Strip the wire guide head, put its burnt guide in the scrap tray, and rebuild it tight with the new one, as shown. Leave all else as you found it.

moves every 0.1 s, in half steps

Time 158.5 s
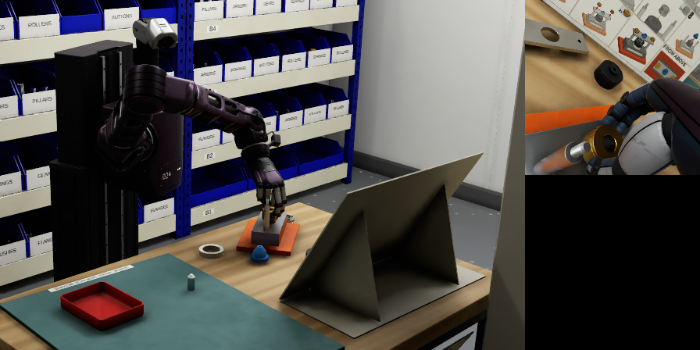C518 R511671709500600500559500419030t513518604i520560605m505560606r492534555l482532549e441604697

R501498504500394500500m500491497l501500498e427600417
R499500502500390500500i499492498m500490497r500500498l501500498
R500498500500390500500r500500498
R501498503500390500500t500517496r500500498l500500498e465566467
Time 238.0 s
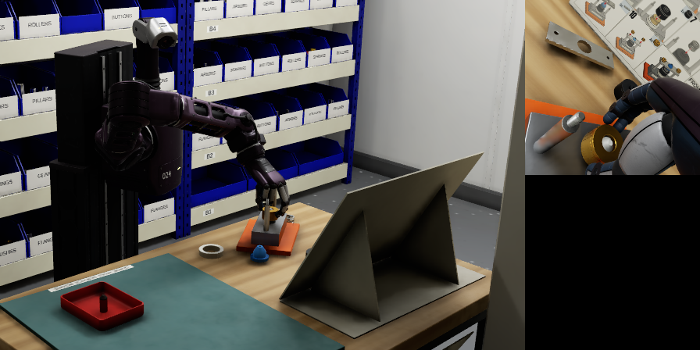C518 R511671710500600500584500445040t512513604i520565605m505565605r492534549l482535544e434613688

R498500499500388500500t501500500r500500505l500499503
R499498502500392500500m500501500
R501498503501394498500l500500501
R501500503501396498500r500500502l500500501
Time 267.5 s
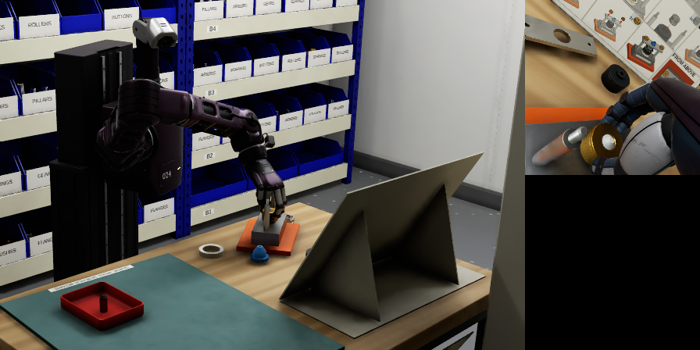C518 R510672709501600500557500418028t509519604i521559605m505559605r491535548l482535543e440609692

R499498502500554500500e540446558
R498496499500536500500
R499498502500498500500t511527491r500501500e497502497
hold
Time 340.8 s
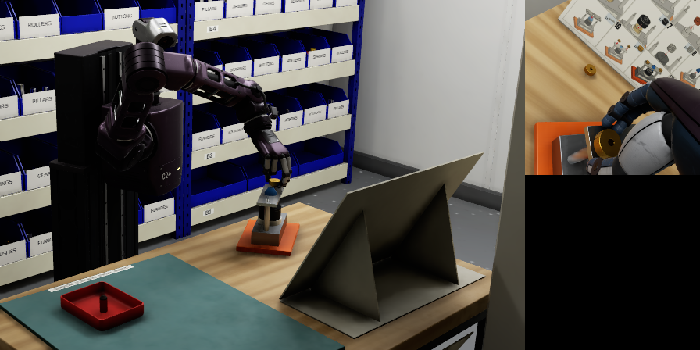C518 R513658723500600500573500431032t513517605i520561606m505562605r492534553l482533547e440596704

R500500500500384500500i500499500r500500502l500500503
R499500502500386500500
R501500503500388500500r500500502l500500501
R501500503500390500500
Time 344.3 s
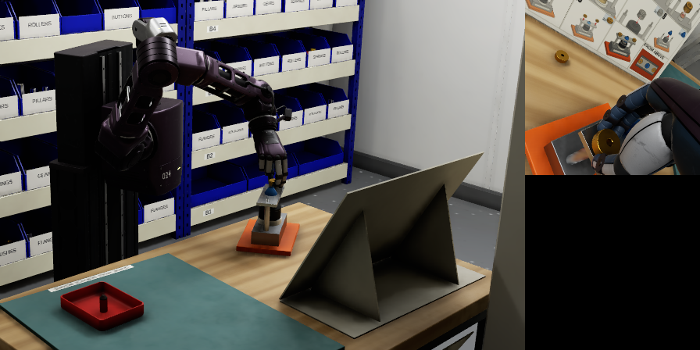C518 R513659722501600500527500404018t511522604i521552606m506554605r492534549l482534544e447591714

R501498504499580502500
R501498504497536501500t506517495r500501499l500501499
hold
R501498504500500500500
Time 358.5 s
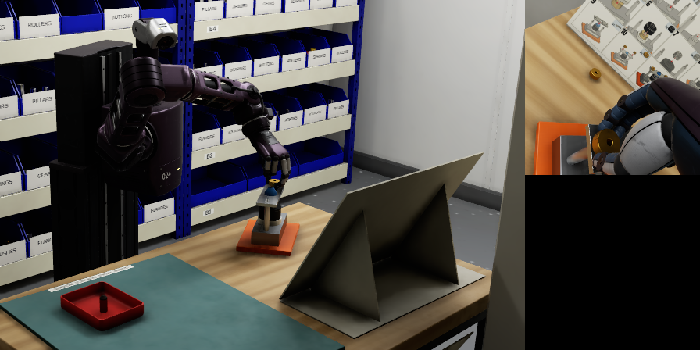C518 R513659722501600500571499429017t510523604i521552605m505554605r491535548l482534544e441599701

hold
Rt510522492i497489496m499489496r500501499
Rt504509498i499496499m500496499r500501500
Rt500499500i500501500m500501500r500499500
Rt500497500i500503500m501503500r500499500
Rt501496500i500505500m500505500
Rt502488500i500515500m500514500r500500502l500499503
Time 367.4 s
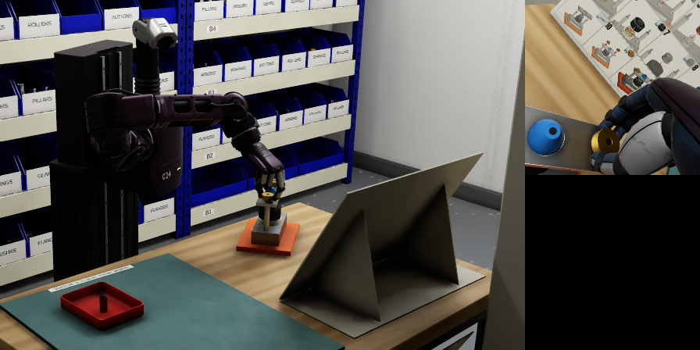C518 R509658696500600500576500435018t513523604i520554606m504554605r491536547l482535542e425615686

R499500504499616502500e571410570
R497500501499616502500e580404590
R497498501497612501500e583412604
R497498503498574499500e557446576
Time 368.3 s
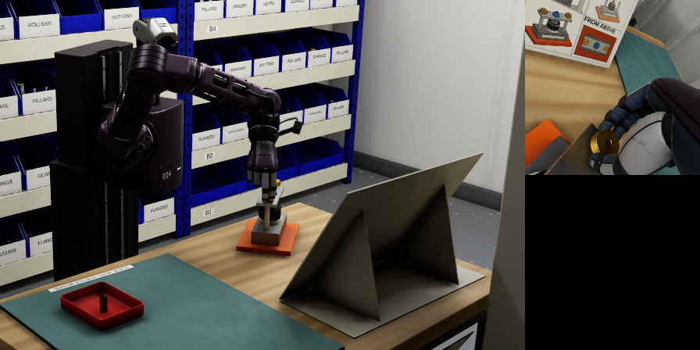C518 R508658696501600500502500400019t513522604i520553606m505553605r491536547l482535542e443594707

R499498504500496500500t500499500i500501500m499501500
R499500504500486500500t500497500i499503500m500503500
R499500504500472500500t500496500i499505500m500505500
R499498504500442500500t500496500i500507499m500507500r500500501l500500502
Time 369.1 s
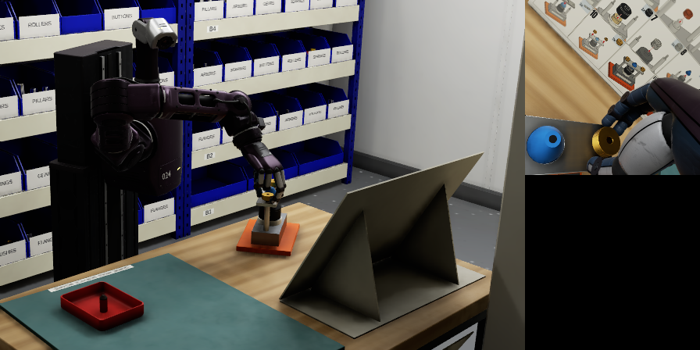C518 R508658696500600500580500440031t513518604i520561606m505561605r491534552l482533547e427608690

R501498503500392500500t499500500r500499504l501499502
R499498502500390500500r500500502l501499502
R499498502503390499500
R500500500503390499500r500500501
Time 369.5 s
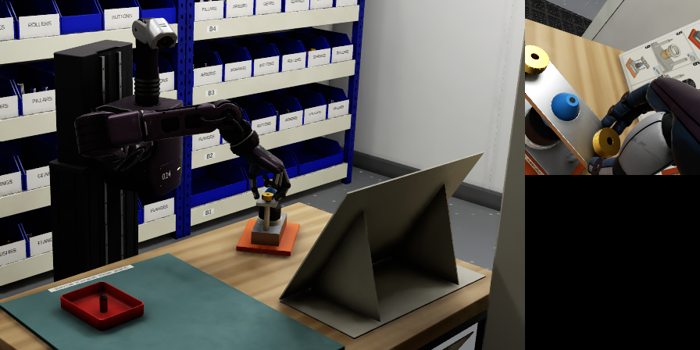C518 R508658696500600500599500514030t512518604i520561606m506561605r491534555l482532549e421623682

R502500501500390500500l500501501
R501500503500390500500e549510499
R501498504502394501500
R501498504501428498500
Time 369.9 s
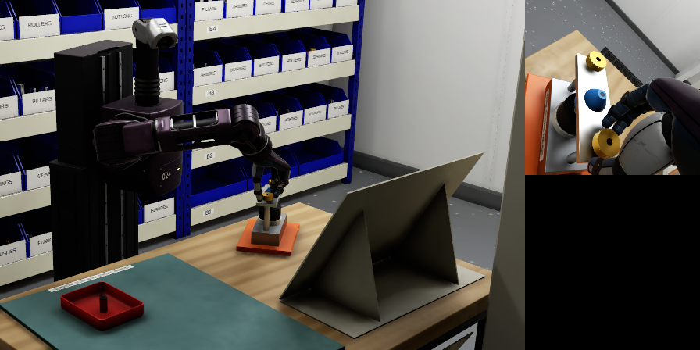C518 R508658696500600500562500578030t512518604i520561606m506561605r491534556l482533550e430627681

R501500503501470498500
R499498502
hold
Rt500504500i500495500m500496500
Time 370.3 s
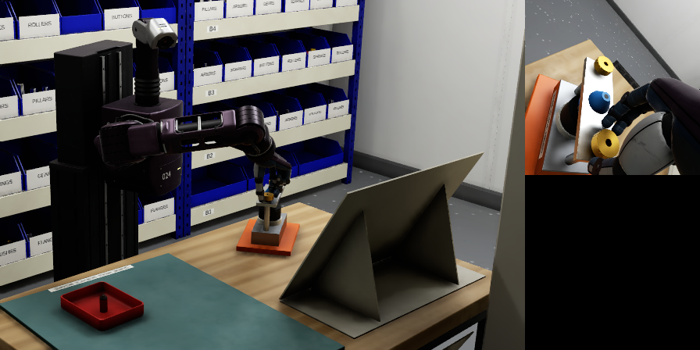C518 R508658696500600500558499582030t512518604i520561606m506561605r491534556l482533550e433627681

Rt500505500i500494500
R499500502500502500500i500494500m500496500
R499500502500504500500t500499500i500494500m500496500
R499500502500506500500i500499500m500496501
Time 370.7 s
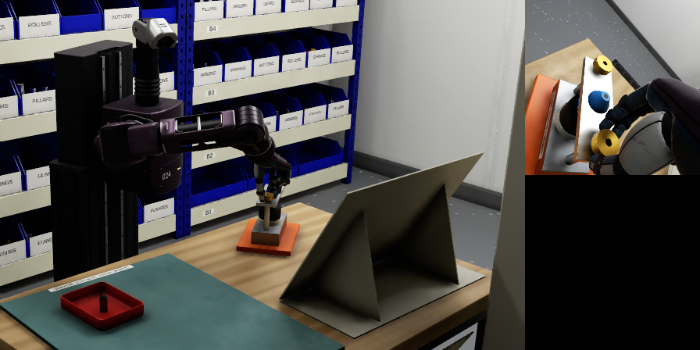C518 R508658697500600501559499581023t512520605i520555606m506556605r491534556l482533550e433627681

R499500502498512499500m500495500
R499500502498526499500t501504500i500496499m500499500
R497500501499558502500t501510498i499492498m499497498r500500498l500500499e458490499
R498500499499588502500t502516496i499490497m499494497l501500498
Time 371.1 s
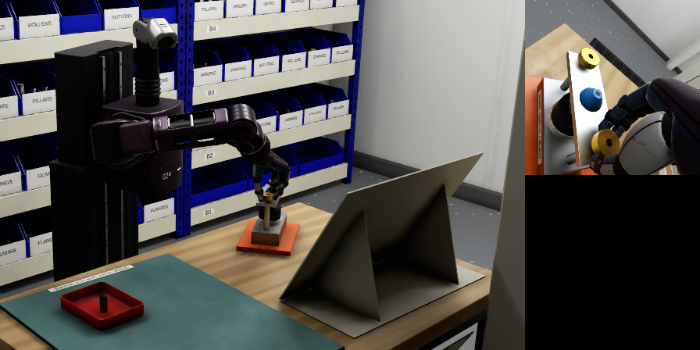C518 R508658696499600500580501560020t512522604i520554606m505555606r491534555l482533549e428627681

R497498501500604500500t502516495i498490497m499492496r500500497
R499498502501610498500l501500498
R499498502501612498500r500500498l500500498
R499498502498612499500i498489497r500500498l500500498
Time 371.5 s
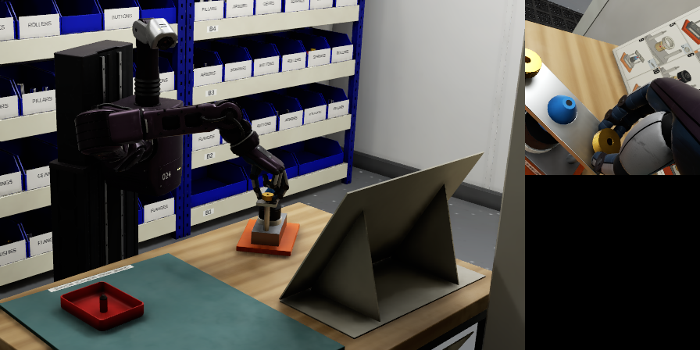C518 R508658696500600501599501486018t512523604i520554606m505555605r491534552l482533547e420622682

R499498502498612499500t502513497r500500498l500500498
R499498502498612499500
R497498501498612499500r500500498l500501498e561430546
R497498501499610502500e571408572
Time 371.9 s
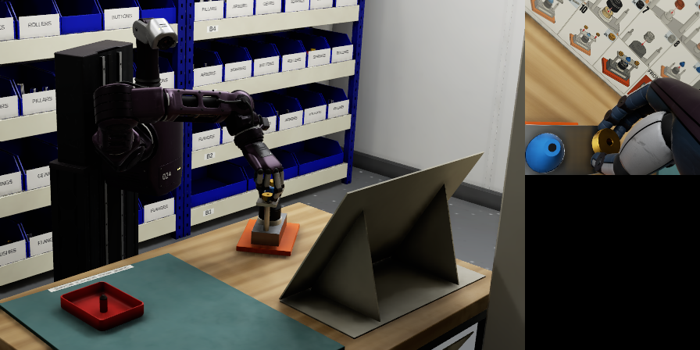C518 R509658696500600501560500420018t512523604i520553606m505554605r492533550l482533545e429610689

R497498501499612502500e578400596
R497498501497608501500t502514496r500501498l500501499e582416603
R497496503498572499500e554452571
R497496503498530499500
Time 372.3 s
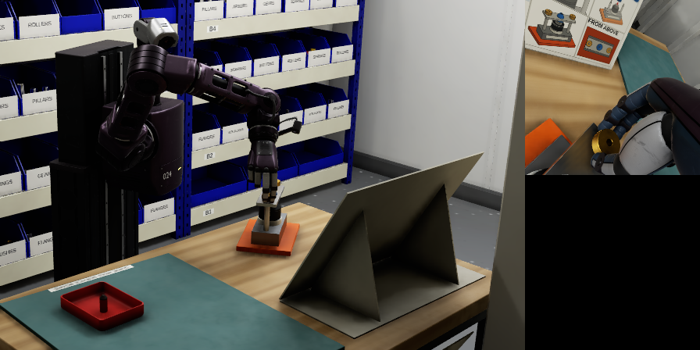C518 R509658696501600500503500400018t512523604i520553606m505554605r492534548l482535543e443594707

hold
hold
R497498503t501512497i498492497m500496499r500501499
R497498503499494502500t500505499i499497499m500498499
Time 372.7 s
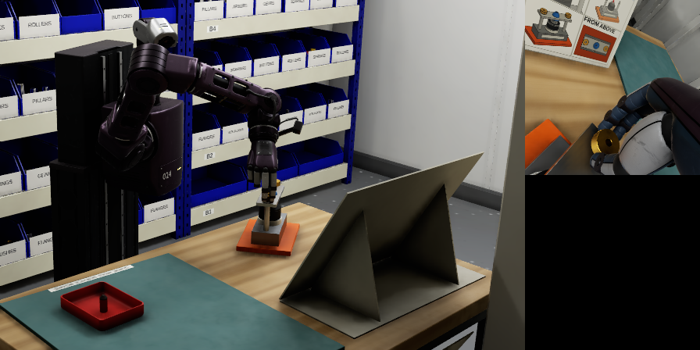C518 R508658696501600500502500400019t512522604i520553606m505554605r492535547l482535543e443594708

R497498503500484500500t500499500i500501500m500501500r500499500
R497498503500468500500t500497500i500503500m500503500r500499501
R499498504502438501500t500495500i500504500m500505500
R501500504502406501500t500495500i500508499m500506500r500500503l500499503e428546432
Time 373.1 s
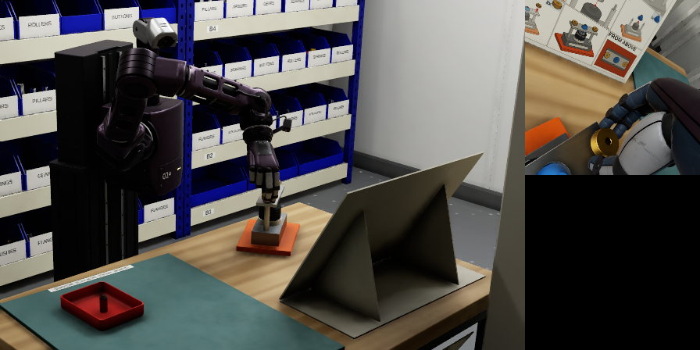C518 R508658696500600500534501406027t512518604i520557606m505558605r492534548l482535543e438596703

R501500504500392500500t500498500i500506499m500503500r500499503e421584408
R499500502500390500500i500503499r500500505e427606408
R500498500500390500500t500501500i500499500m501500500r500500504l501498503e439608425
R500498500501390498500t500501500l501499503
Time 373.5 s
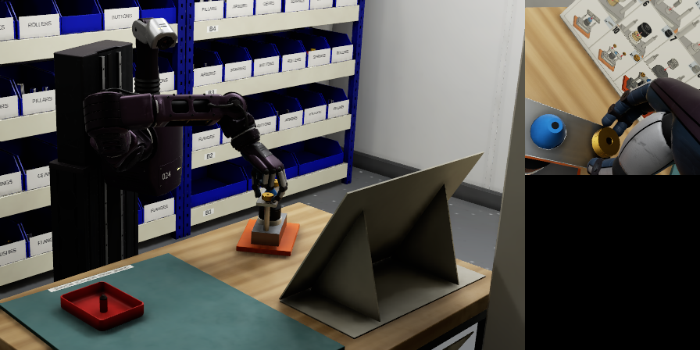C518 R508658696499600500591501458031t513517604i520561605m505560605r492534554l482532547e424614686

R499500502501390498500r500500502
R501498503501390498500
R502498501501388498500r500500501l500500501
R502500501500390500500e532520494
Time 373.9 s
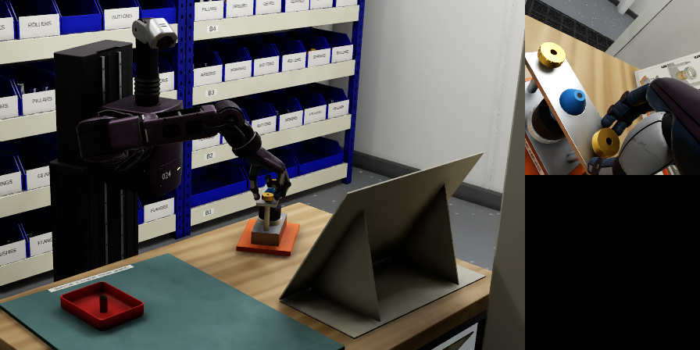C518 R508658696500600500594500535030t513518604i520560605m506560605r492534555l482532549e422625681

R501500503500388500500
R501498504501396498500
R501500504503434499500
R501500503500472500500
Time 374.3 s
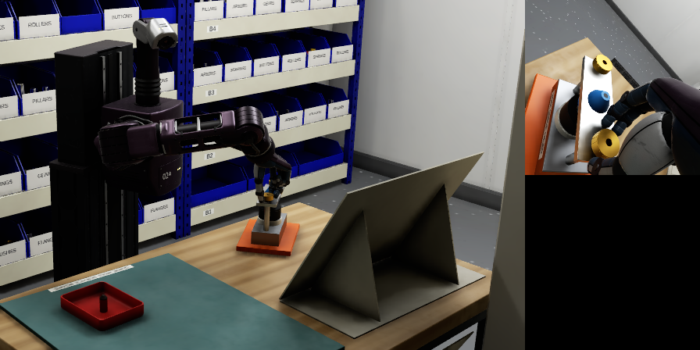C518 R508658696500600501558499581030t513518604i520560605m506560605r492534555l482532550e432628681

hold
hold
Rt500505500i500495500m500496500
R499498502500502500500
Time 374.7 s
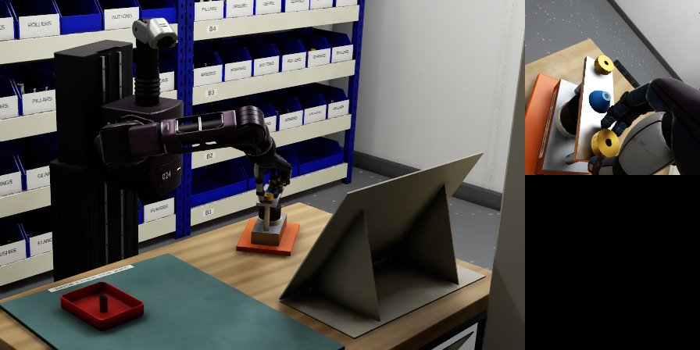C518 R508658696500600500558500582026t513520604i520558605m506558605r492534555l482532550e433628681

R499498502500504500500t500505500i500495500m500496500e493494502
R499500502500506500500t500499500i500495500m500496500
R499500504500514500500t500499500i500495500m500496500
R499500502500528500500i499500500m500498500
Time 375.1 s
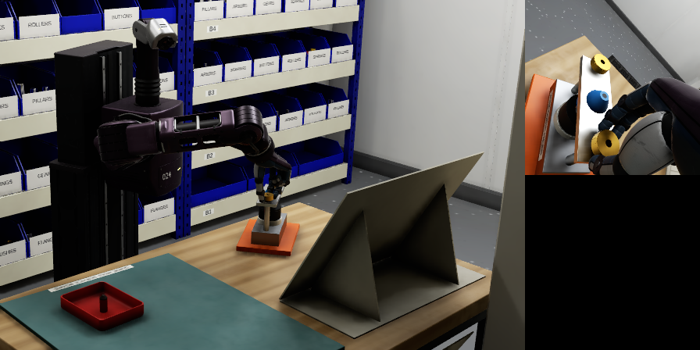C518 R508658697500600500564500577022t512520605i521553606m506555605r492534555l482532550e432627681

R498500499498560499500t501509498i499498499
R498498499498592499500t501515496i499496498m499496498r500500498l500501498e441486499
R497498501500608500500t502517495i499492497m499494497l501500498
R499498504500610500500i498490497m499492497r500500497l501500498
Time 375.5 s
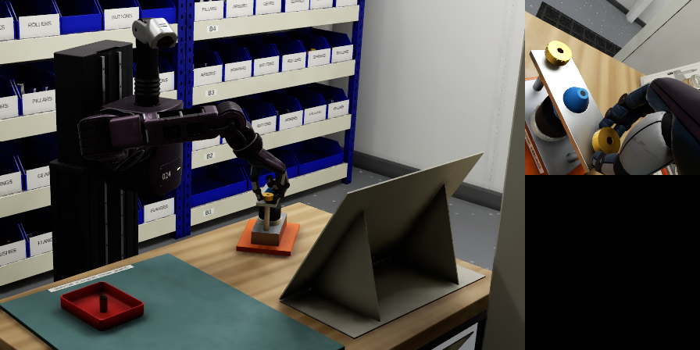C518 R508658696499600500597501523019t512524604i520555605m505556605r492534554l482533548e422624681

R501498503501608498500l501500498e487478508
R501498503499610497500r500500498
R499498502498612499500m500492497r500500498l500500498
R499498502500612500500e547434537
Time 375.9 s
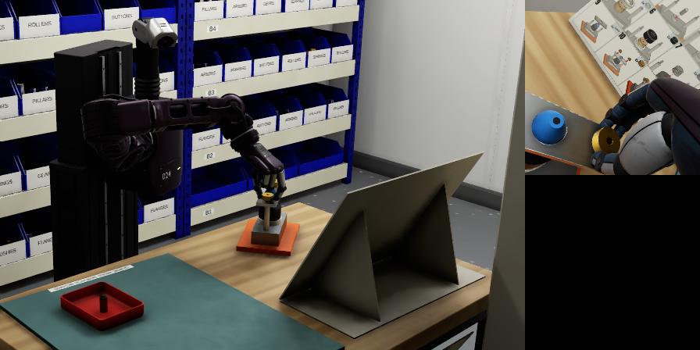C518 R508658696500600500585500448019t512524604i520555605m505555605r492533551l483533546e423617684

R499498502500610500500t502514496r500500498l500500498e559424551
R499498502500612500500e570406576
R499498502500612500500r500500498l500501499e578404594
R497496501498604499500e577422597
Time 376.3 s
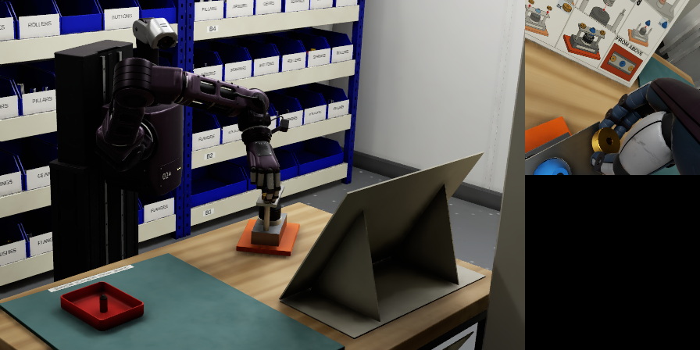C518 R508658696500600501523501403019t513523604i520555605m505555605r492533549l482533544e437600699

R497496501498568499500e551456568
Rr500501499l500501499
hold
hold
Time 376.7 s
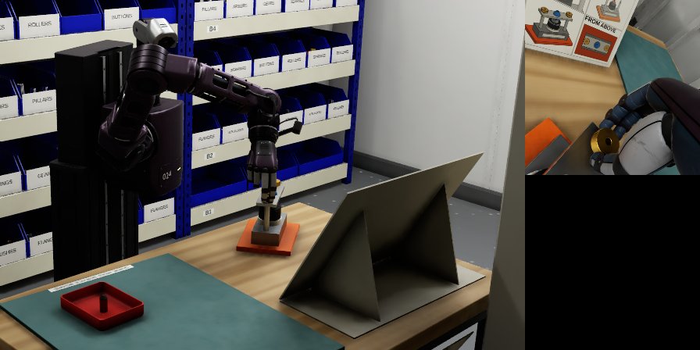C518 R508658696500600500502500400019t513523604i520554605m505554605r492534548l482535543e443594708

R499498504500500500500
Rt501516496m500494498r499501499l500501500
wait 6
Rt500514496r500501500
Rt500507498i499496499m500497499
R497498501500496500500t500499500i500501500m500501500r500499500
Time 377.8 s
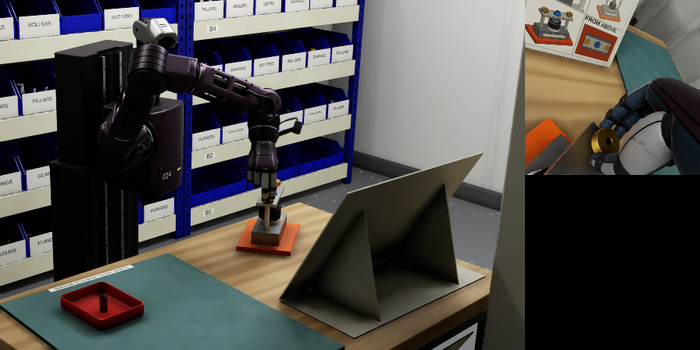C518 R508658696500600500502500400020t512522604i520555605m504555605r491536547l482536543e443594708

R497498501498484499500t500498500i500502500m500502500r500499500
R499498502498470499500t500496500i500504500m500504500
R499498502500438500500i500504500m500504500
R501498503502408501500e428544432
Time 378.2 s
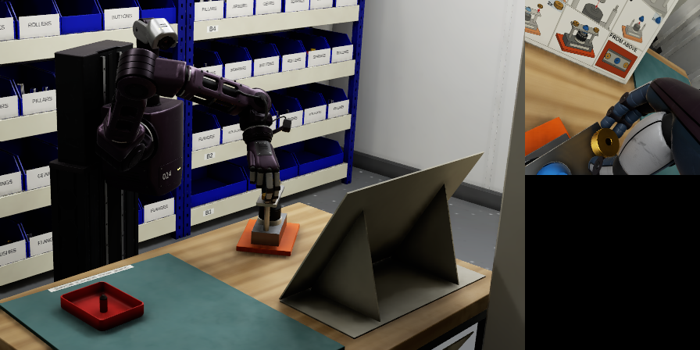C518 R508658696500600500535500406028t512518604i520559605m505559605r491535548l482536543e438596703

R499500504500394500500i500502500m500502500r500500502l500499501e423582409
R499500502500392500500r500499505l501498503e429604411
R499500502500390500500m501501500r500499504l501498505e441610425
R501498503501390498500l500499503
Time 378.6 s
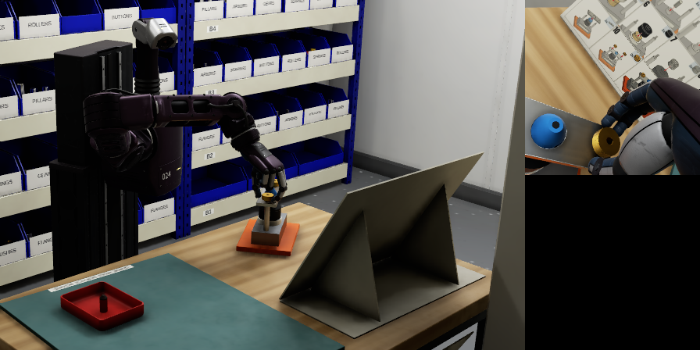C518 R508658696499600500591501459030t512518604i520560605m505560605r492534552l482533547e424614686

R499498502501392498500r500500502l500500503
R501500503501390498500
R502500501500390500500r500500502
R502500501502390501500r500500502l500500501e532522494
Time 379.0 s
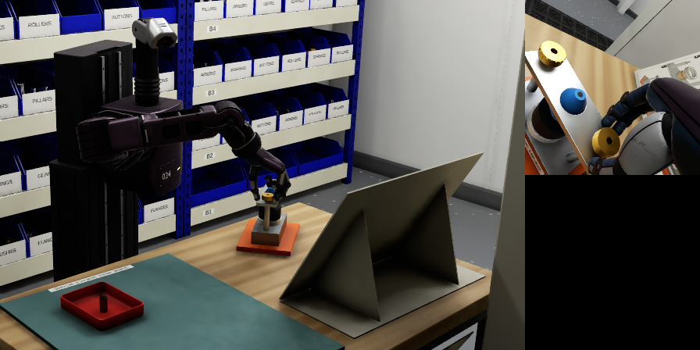C518 R508658696500600499594501534030t512518604i520560605m505561605r492534554l482533549e422626681

R501498503502388501500
R501498504501394498500e564504504
R501500504501432498500r500500501
hold
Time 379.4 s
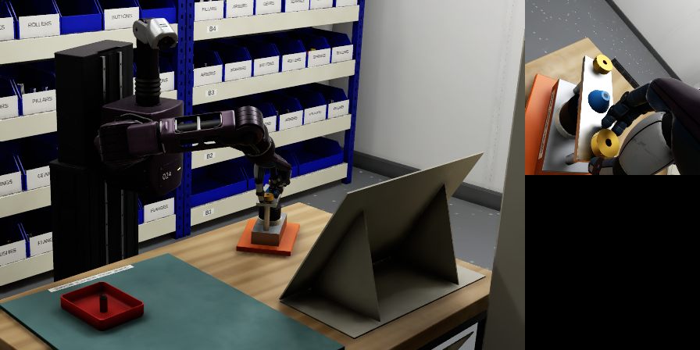C518 R508658696500600500558499581030t512518604i520560605m505561605r492534555l482533549e432627681

hold
hold
Rt501505500i500495500m500495500
hold
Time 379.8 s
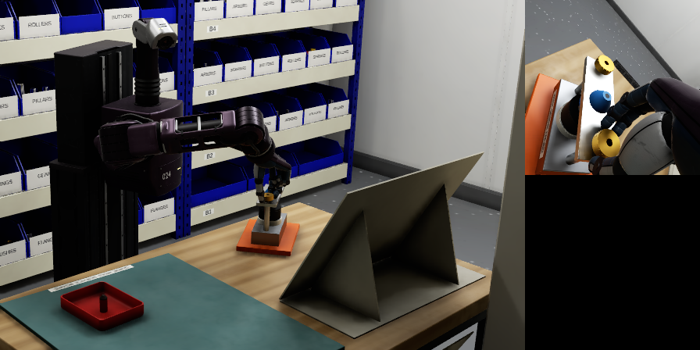C518 R508658696500600500558500581025t512520604i520558605m505558605r492534556l482533549e433627682

R499498502500502500500t500505500i500494500m500495500
R499498502500506500500t500499500i500494500m500495500
R499498502500514500500t500499500i500494500m500499500
R499500502500528500500t501505499i499498499m500498499
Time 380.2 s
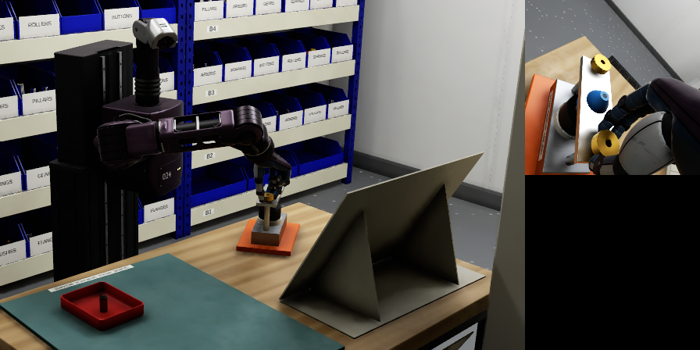C518 R508658697500600500564499577022t512520605i521553606m506556606r492534556l482533549e432627681

R500500500497560501500t501512498i499496498m500495498r500500498l501500499
R498500499497592501500t501516496i499494497m499493497l501500498e443488500
R499498502500608500500t501512497m499494498r500500497
R499500502501610498500t501512496i498492497m499493497l500500498
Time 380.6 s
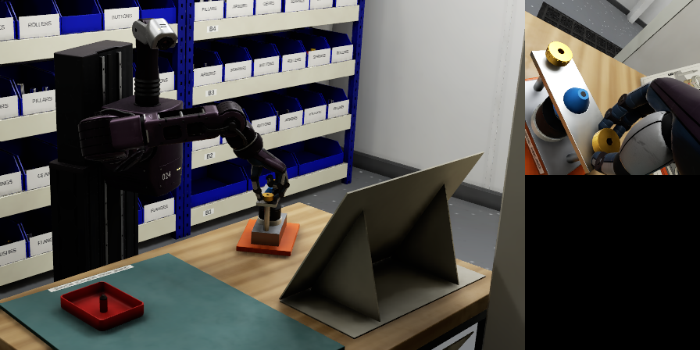C518 R508658696499600500597501523019t512523604i521554605m505555605r492534553l482533548e422625681

R499500502501610498500t502513496i498491498m500492497r500500498l500500498
R499498502500612500500t502514496r500500498
R499498502500612500500i498491497r500500498l500500498
R499498502500610500500r500500498
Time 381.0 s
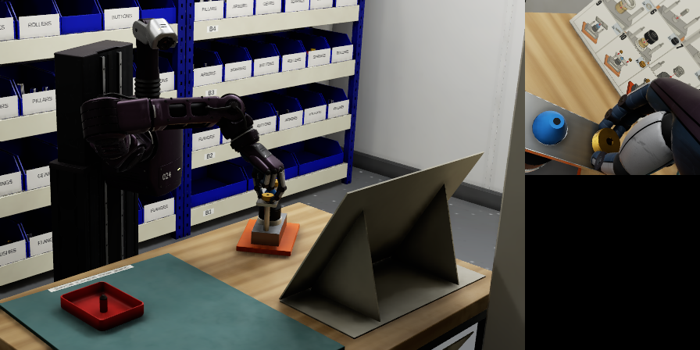C518 R508658696500600500585500447018t512524604i520554605m505555605r492533551l482534545e423617685

R499498502500612500500e563430546
R499500502500610500500t501514496r500501498l500501498e572408575
R497498501497610501500e578404596
R497498501497604501500e578422600
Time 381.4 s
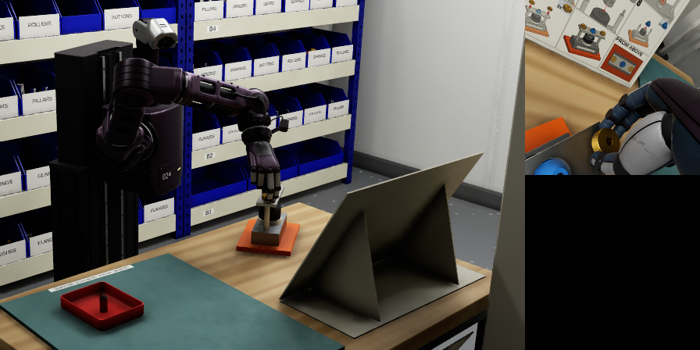C518 R508658696500600500523500403018t513523604i520554605m505555605r492534549l482534543e437600699

R497498501498568499500
R497496501498526499500r500501499l500501499
hold
R497498501500500500500
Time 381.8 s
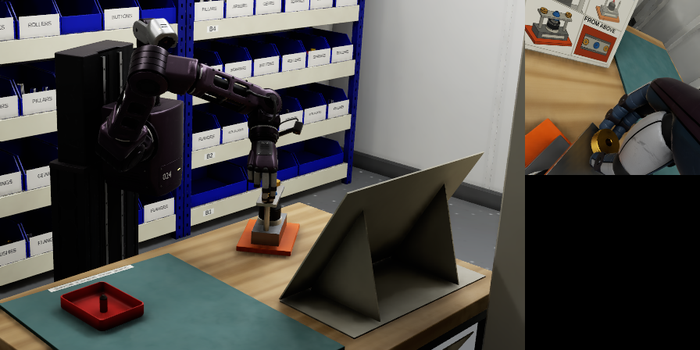C518 R508658696500600500502500400019t513523604i520554605m505554605r492535548l482535542e443595707

R499498504
Ri499492498r500501499
hold
hold
R499498504500500500500
hold
Rt500515495
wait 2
R497498501500498500500t500507499i499496499m500497499
R497498501500496500500t500499500i500501500m500501500
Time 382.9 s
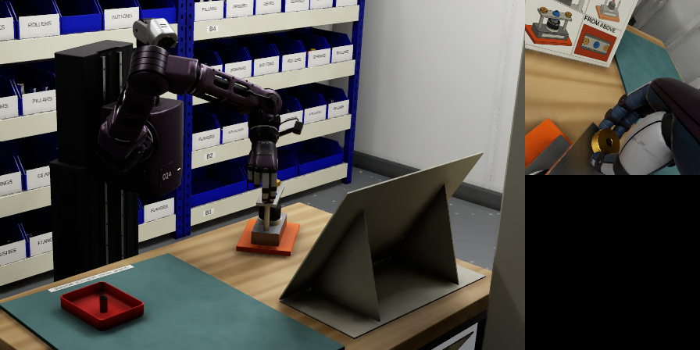C518 R509658696500600500502500400019t512523604i520554605m505554605r492536547l482535542e444595707

R497498501500488500500t500498500i500502500m500502500
R497498503500478500500t500496500i500504500m500504500
R499498504500452500500t500496500i500504500m500504500e461506478
R499500502500420500500t500497500e435528449
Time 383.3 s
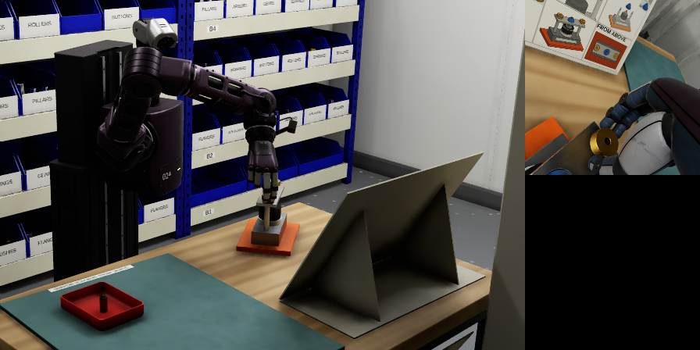C518 R508658696500600500520500402027t513519604i520558605m505558605r492536547l482535542e439595704

R499500502500398500500t500499500i500503500m500502500r500498502l500499501e420566417
R499500502500390500500r500498505l500498504e424598405
R501500503501390498500m500501500r500499504l501497504e435610417
R501500503501390498500r500500503l501499505e447602438
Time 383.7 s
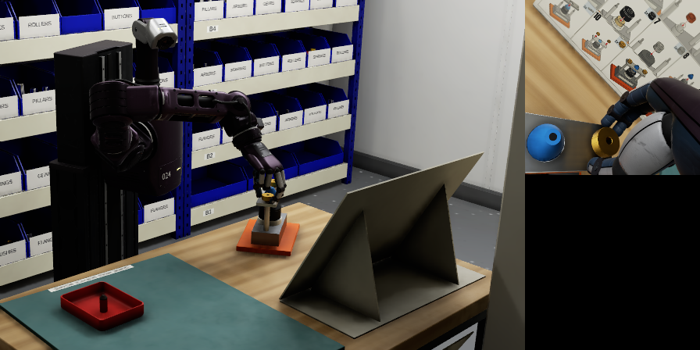C518 R508658696500600500582500443030t513517604i520560605m505560605r492534551l482533546e425612687

R499498502500390500500r500500502
R499498502500390500500
R501498503502388501500r500500502l500500502
R502500501502390501500
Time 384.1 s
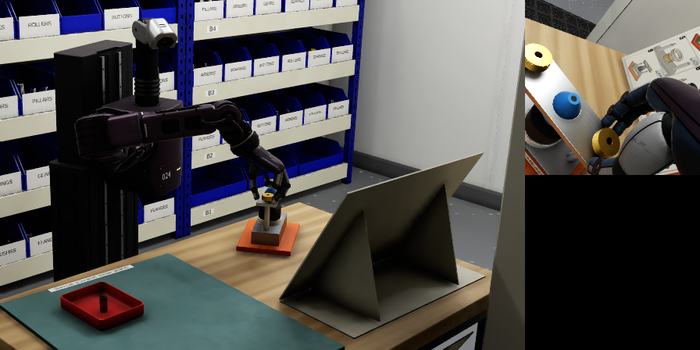C518 R508658696499600499598501518030t513517604i520561605m505560605r492534553l482533549e421625681

R501500503502390501500r500500502e543514497
R501500503501388498500
R501498504501416498500
R501500503501460498500r500500501
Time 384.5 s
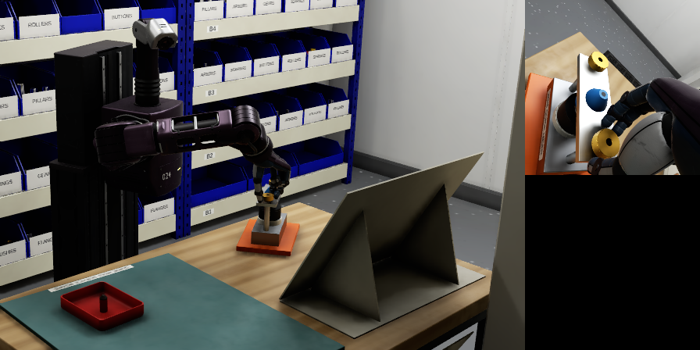C518 R508658696500600500562500579030t513517604i520561605m505560605r492534555l482533550e432628681

hold
hold
R499498504499500502500t500501500i500499500m500499500
Rt500505500i500495500m500495500
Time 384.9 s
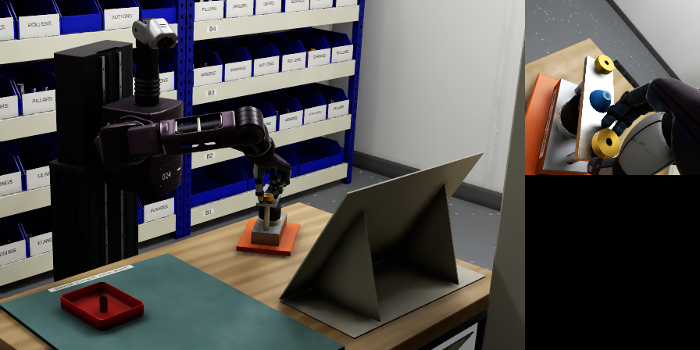C518 R508658696500600500558500582030t513518604i520560605m505560605r492534555l482533550e433628681

R499500502500502500500
R499500502500504500500t500505500i500495500m500495500
R499500502500506500500t500499500i500495500m500495500
R501498503498514499500i500494500m500499500e487492500
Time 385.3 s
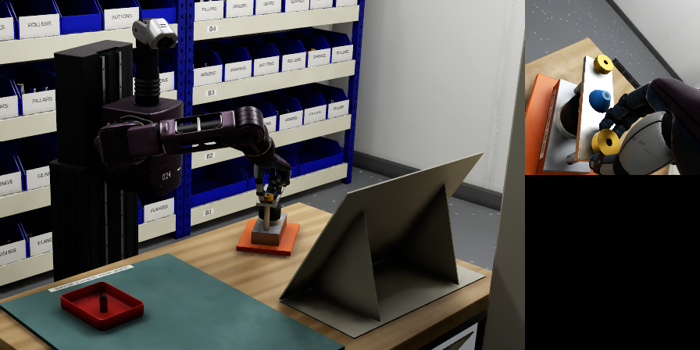C518 R508658696500600500560500580022t512521605i520555606m505555606r492534555l482533550e433628681

R499498502498528499500t500505499i499498499m500498499
R497500501500560500500t501513497i499497498m500496498r500500498l500500499
R498500499500590500500t502516496i498494497m500493497l500500498
R499498502500608500500t502512497r500500497l501500498e446480505
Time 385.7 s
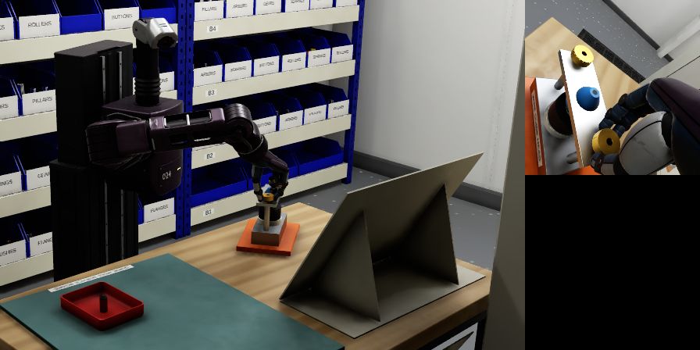C518 R508658696500600500586501550020t512523604i520555605m505556605r492534554l482533549e425627681

R499498502500610500500t501512497i498491498m500492497l501500498
R499498502500610500500t501513497m499491497r500500498l501500498e486474510
R499500502500610500500t501514496m499491496r500500498l500500498
R500500500498610499500t502514496i499491497r500500498l500500498
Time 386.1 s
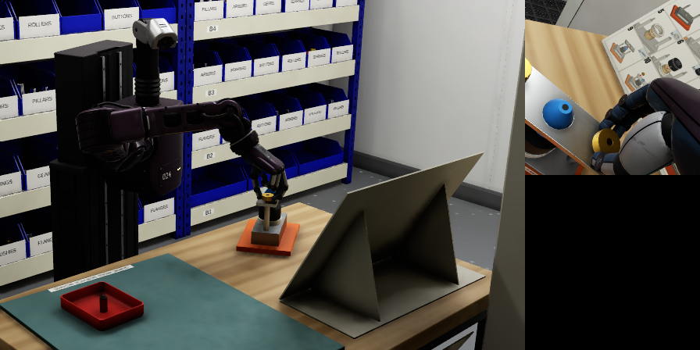C518 R508658697499600500597501475019t512523604i520555605m505555605r492534551l483533547e421620683

R499498502498612499500r499500498l500500498e545432536
R499498502500612500500e559422551
R499500502500612500500t501514496m500492497r500500498l500501498e570406576
R499498502498612499500e578406594
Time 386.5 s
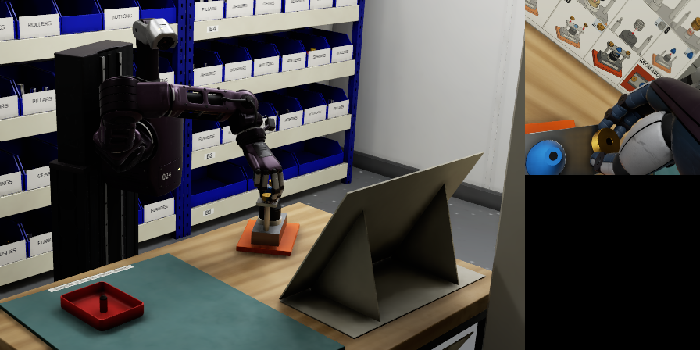C518 R508658696500600501549501413019t513523604i521554605m505554605r492534549l482533544e433605694

R497498501498604499500t500510498i498494499m500495499r500501498e577422599
R497498501498568499500t500511497i498493498m500494498l500501499
Rt500513496m500493498
R497498501500504500500t500512497m500494498r500501499
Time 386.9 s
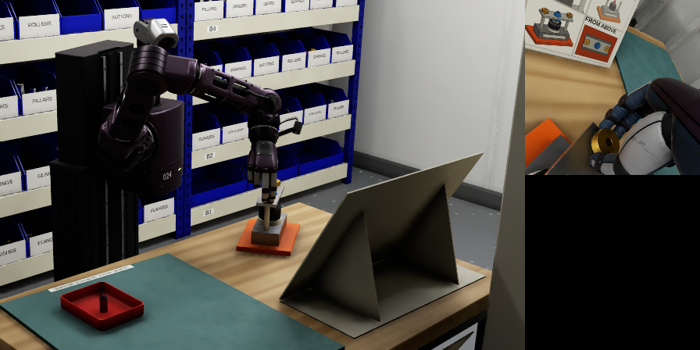C518 R508658696500600500502500400019t512522604i520554605m505554605r492535547l482535543e443595707

Rt501514496m500494498
Rt501516495i499492497m500494497r500501500
hold
hold
